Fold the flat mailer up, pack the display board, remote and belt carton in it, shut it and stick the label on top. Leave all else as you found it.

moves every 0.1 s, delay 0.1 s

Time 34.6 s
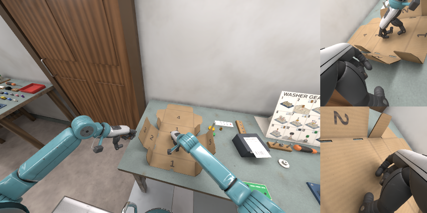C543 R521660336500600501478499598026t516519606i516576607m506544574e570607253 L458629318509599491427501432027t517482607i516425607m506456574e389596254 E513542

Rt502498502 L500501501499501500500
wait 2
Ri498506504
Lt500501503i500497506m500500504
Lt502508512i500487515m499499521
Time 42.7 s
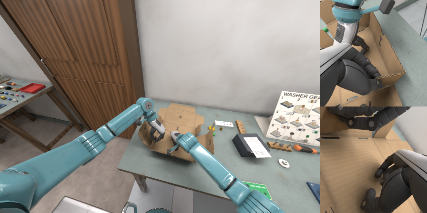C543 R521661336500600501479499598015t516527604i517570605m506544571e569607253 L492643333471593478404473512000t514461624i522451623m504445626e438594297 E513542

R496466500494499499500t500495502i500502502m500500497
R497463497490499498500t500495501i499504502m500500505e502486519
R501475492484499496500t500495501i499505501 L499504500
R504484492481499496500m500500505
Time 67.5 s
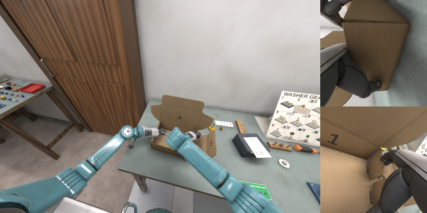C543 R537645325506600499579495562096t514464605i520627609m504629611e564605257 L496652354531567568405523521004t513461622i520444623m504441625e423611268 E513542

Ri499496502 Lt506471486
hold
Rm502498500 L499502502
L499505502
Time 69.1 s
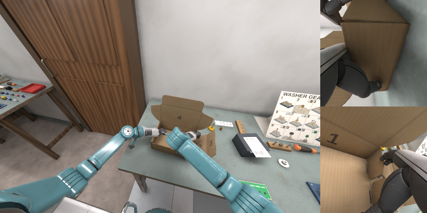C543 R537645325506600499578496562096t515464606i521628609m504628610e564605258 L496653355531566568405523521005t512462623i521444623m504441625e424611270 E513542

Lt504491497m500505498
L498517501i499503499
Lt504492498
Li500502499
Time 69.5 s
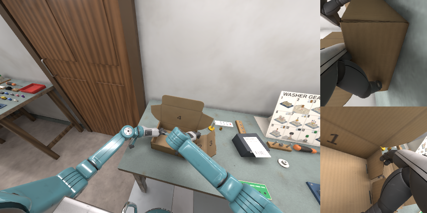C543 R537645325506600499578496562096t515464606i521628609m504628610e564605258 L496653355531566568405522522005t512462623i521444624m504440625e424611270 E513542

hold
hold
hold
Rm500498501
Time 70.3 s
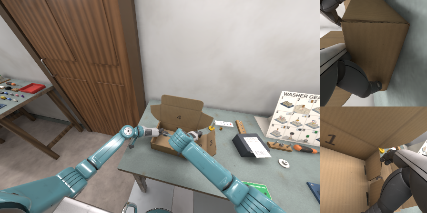C543 R540641324506600503574494567096t515464606i520626609m504629609e568606255 L495653354530568566405523520007t512463623i521443624m504440626e423611269 E513542

R516471494503483502500i501503498e537494492 L502489499500501503500t501500500i500500499m500501500
R516472494502483502500e537491493 L500474493495498505500t501500500m500500499
R516474494501483501500i501501499 L499464488491494507500t500503499i500496500m500497499
R515476494501483500500 L500463487489492508500t501512500i500488501m500489499
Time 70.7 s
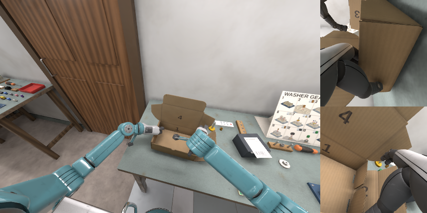C543 R547627321502600509552492585096t515463606i520629607m504630608e587603250 L495643351523575562403516516011t512466623i521441623m504438625e419609270 E513542

R515479495501483500500 L504470488488490507500t502519501i500482502m500484500
R515482497501483499500 L509481488487488505500t502520501i500480501m500482500
R515485498501483498500 L515490488486487503500i500486501
R514488498501483498500 L518494488486487502500i500493500m500494500
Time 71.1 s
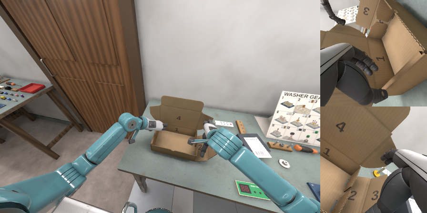C543 R553619319501599511528489595096t515463606i521629607m504630608e599598246 L498634345507587549400510497053t514487624i521419625m504419625e425610272 E513542

R513490499501483497500 L519496489486487502500
R513491500501483496500 L520498489486487502500
R513492500501483496500 L519500490486487501500e522499507
R513493500501483497500 L518504490486487500500e513495512
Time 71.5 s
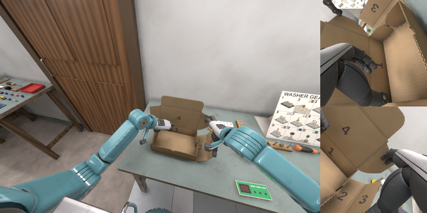C543 R559615319504599513502487599096t515463606i521629607m504630608e609592242 L506634340497595530403504477057t514489624i521417625m504417625e436610275 E513542

R513493501501483497500 L516512492486487500500e506493513
R513493501501483496500 L514524495486488498500e503495509
R511494501501486496500 L511534498487488496500e503498504
R506497500 L509542500488489495500e502499502
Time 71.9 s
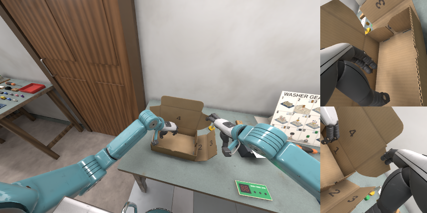C543 R564612320506599515480486597096t515463606i521629607m504630608e616586239 L511641337495599512408500461057t514489624i521417625m504417625e438608278 E513542

R502499500500498500500 L506542501490491495500e500498503
L502534501494495497500e498498503
L500523500e499500501
L500511500e499501499
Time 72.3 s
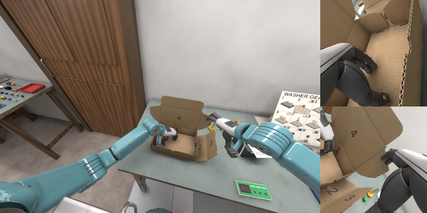C543 R565611320506599516476486596096t515463606i521629607m504630608e618584238 L514656337501600500413500451056t514490624i521419625m504418625e438607280 E513542

Lt501499501e500501498
hold
Li499498501m501498501
Li499497501
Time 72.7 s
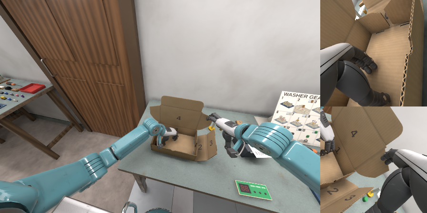C543 R565612320506599516476486596096t515463606i521629607m504630608e618584238 L514656337500600500413500451057t515490624i521419625m504418625e438607281 E513542

R500501501
Rt500502502i500498503m500500501 Lm500498501
Rt500507507i500492508m500495505 Li500496500
Rt501515513i500485513m500491509 Lt501498500
Rt498519513i500481513m500482513 Li500496500
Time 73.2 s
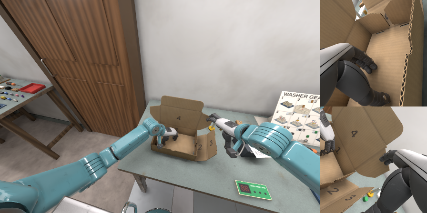C543 R565612320506599516476486596096t515468611i521625612m504627611e618584238 L514656337500600500413500451057t515490625i521418626m504417625e438607281 E513542

Rt501517509i501487508m500486510 Li500497500
Rt502510505i500490505m500487508
Ri500495502m500492504
Rt500502501 Lt502497500m499498501
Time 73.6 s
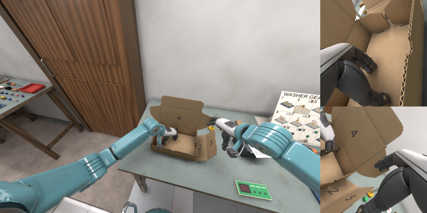C543 R565612320506599516476486596096t517487623i521607624m504608625e618584238 L514656337500600500413500451058t515490624i521416625m505417625e438607281 E513542

Rt498503501i500494502m500496501
R505503499502494499500t498508501i500489501m500492500
R511506498504486499500t499512501i500485501m500488500
R515508498504482499500t500511501i500489500m500489500 Li500499500m499497501
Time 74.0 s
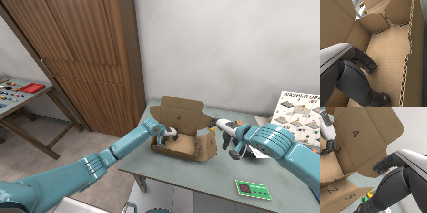C543 R567613319505598519467483593086t515495624i521594626m504599625e621582234 L514656337500600500413500451059t515490624i521416626m504417625e438607281 E513542

R516509499504481498500t500512500i500489500m500488500 Lt502496500
R515508500505481498500t500512500i500489500m500488500
R515508502505482499500t500511500i500496500m500488500 Li500501500
R516507504505482499500t500504500i500496500m500495500
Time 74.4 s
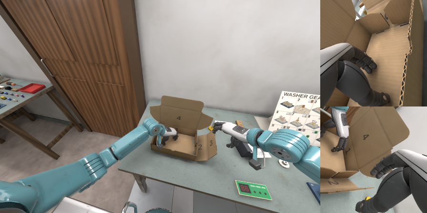C543 R573616319501596527442479579058t515510625i521582626m504584626e626574228 L514656337501600500413501451059t515490624i521416625m504417625e438607281 E513542

R515507505505482499500t500503500m500496500
R513507507505482498500t500501500i500498500m500499500
R512507509505481498500t500509499i500494499m500496499 Lt502495500
R510505510505481498500t500502500i500499500m500499500 Li500502500
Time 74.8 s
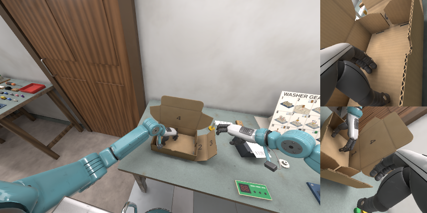C543 R578618321496594533425475562053t515512625i521580626m504580626e628571227 L514656337500600500413501451059t515490624i521416625m504417625e438607281 E513542

R509505509505481499500i500501500
R509506509506481499500 Lt502495501
R510509508506482499500 Lm498497501
R515518505505486501500 Li500502500
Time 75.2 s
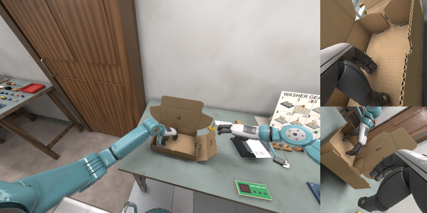C543 R583621325486591539410472534050t515514625i521580625m504580626e625575233 L514656337500600500413500451058t515490625i521417625m504417625e438607281 E513542

R520529501504491504500 Lt503495500m499497501
R514538500503495505500 Lt502497500m500498501
R502542501502498504500e485520506 Lt501496500i500503500m501501500
R486529505501500503500e488515507 Lt500492500i500505500m501503500
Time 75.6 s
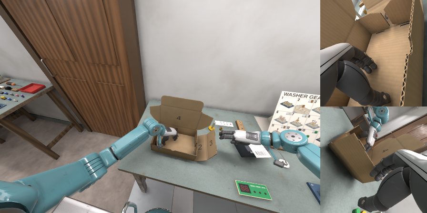C543 R587635326477588541410465524051t515514625i521580625m504580626e619584235 L514656338500600500413500451058t515490625i521418625m504416625e438607281 E513542

R473509508e492508506 Lt500491500i500505500m501504500
R464494510500500500500e496503507
R460486512e497499509 Lt500492500
R457488513500500499500e496499513 Lt500493500i500502500m500501500
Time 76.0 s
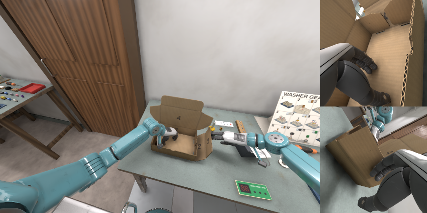C543 R575636329476587542410463524051t515514625i521580625m504579626e617586237 L514656338500600500413500451056t515490625i521419626m504419625e438607281 E513542

R456492513t500498500i500501500m500502500e493500516 Lt500495500i500501500
R460503512501500502500t500497500i500503500m500504500 Lt500496500m500499500
R464513511502500508500t500499500i500502500m500502500 Lt500497500i500500499
R470522508502500510500
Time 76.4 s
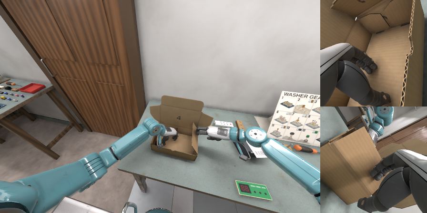C543 R556635334472586543412459524054t515512625i521580625m504582626e611589244 L514656338500600500413500451056t515490625i521419625m504419625e438607281 E513542

R475525507502500509500t500502500i501499500m500498500 L498510498500500500500i500499500
R485524505500500499500t500505500i501496500m500495500 Lt500498500
R493519502497500489500t500501500i500499500m500498500
R499510501497500489500t500506499i500496500m500499499
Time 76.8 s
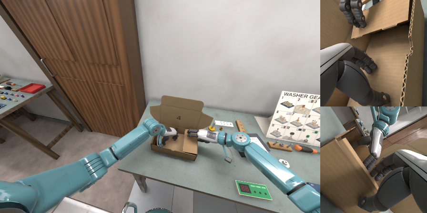C543 R548644336472586543412459524049t515514625i521578625m504579626e604594247 L514656337500600500413500450057t515490625i521419625m504418625e438607281 E513542

R500505501t501506499
R501503501500500498500t501507500i500495500m500498500
Rt501505500 Lt501499500
R500501501t501505500i500495500m500498500
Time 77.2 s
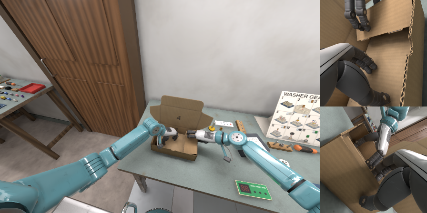C543 R549645336476588542410464524044t515518624i521577625m504577625e605593248 L514656337500600500413500450057t515490624i521419625m504419625e438607281 E513542

Rt501506499i500495499m500498499
R500504501498500495500i500495499
R501508500496500487500m500498500
R501510500495500483500
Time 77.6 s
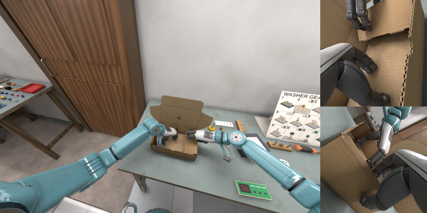C543 R549646336481589541408470525040t515520624i521575625m504576624e605592249 L514656338500600500413500451057t515490624i521419625m504419625e438607281 E513542

R500511501495500482500t501504500i500496500
R500509502501502487500i500496500m500498500e501490509
R501505503510503495500t500503500i500496500
R502503503516504500500t500504500i500496500m500497500
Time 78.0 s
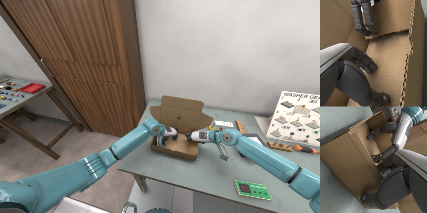C543 R550650336502590543404489527034t516523624i521571625m504573625e607587253 L514656338500600500413500451057t515490624i521419625m504419625e439607281 E513542

R502503504517504502500t500506499i500495499m500497500
R501503505518504502500t500507499i500494499m500497500
R501504505518504502500t500508499i500494499m500497500
R500504504517504502500t500510498i500494499
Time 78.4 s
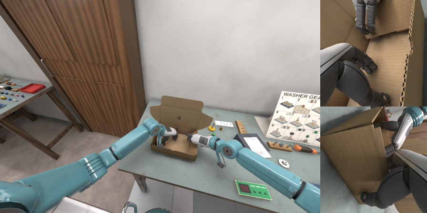C543 R550650338503579562406481528029t516525624i521568624m505570625e607591247 L514656338500600500413500451057t515490624i521419625m504419625e438607281 E513542

R500503505517504501500t500511497i500494499m500497499
R501505504513503500500t500512497i500494499m500497499
R502508503t500513497m500497499
R503511502501500498500t500513497i499493498
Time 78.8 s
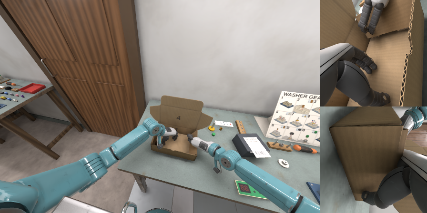C543 R551651339505564577408473528022t515528623i522565624m505566624e605597241 L514656338500600500413500450057t515490624i521418625m504418625e438607281 E513542

R504514502499500497500t501514497i499492498m500498500
R505515501t502515496i499491498m500497500
Rt502515496
R505514501t502516495i500490497m500496499
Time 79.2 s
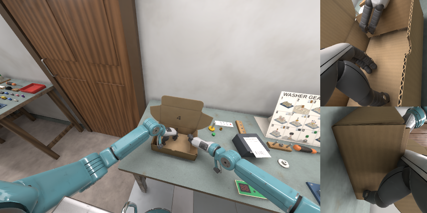C543 R553652340506566575408475529019t514531623i521565624m505565624e605597241 L515656338500600500413500450056t514489624i521418625m504418625e439607281 E513542

Rt503517495i500489497
R504509501t503517495i499488497m500495499
R504503501t503518495
R503501501t503518494i499486496m500494498
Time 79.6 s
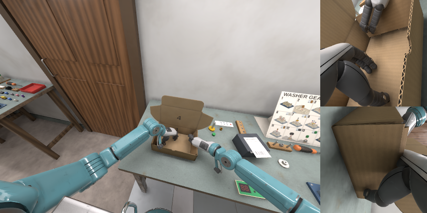C543 R553652339507567574408477530016t515534623i521565625m504565624e605598239 L515656338500600500413500451056t515489624i521418625m504418625e439607281 E513542

hold
Rt503519493i499485495
Rt503522491i499483494m500491497
R503504502
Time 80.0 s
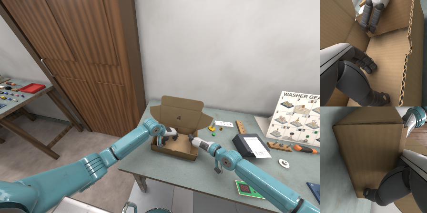C543 R553651339507566575407476530016t515534623i521564625m504565624e605598239 L514656338500600500413500451056t515490624i521418625m504418625e439607281 E513542

R503508502t503524490i499482494
R503512501
R503515501t504525489i499482493m500491497
R503516501
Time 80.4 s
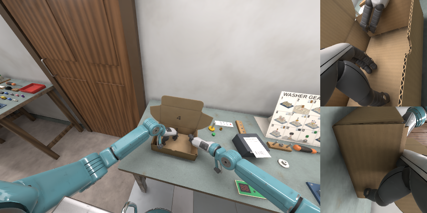C543 R553652340507567574408476530012t514535623i521561624m504563624e605598241 L515656338500600500413500450056t515489624i521418625m504418625e439607281 E513542

Rt504527489i499482493
R503515501503498499500
Rt506528488i499483493m500492497
hold
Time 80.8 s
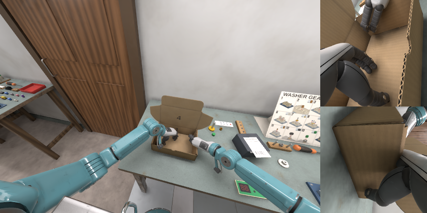C543 R553652339507568573408476531010t512535622i520558624m504561624e605598241 L514656338500600500413500451056t514489624i521418625m504418625e439607281 E513542

hold
R504515502t506523491i501489495m500496498
R504516502t505518494i501492497m500497499
R504517502t505515495i501494498m500498499
